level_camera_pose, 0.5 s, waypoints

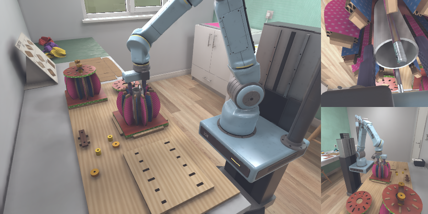R -76 374 743, 0 100 0, -89 0 -45, 49. Base. Camera 540, 0 53 85, 100 0 0
R481593436500600500411500455049 B500500500

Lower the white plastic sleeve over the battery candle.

R481596436500600500411500455045
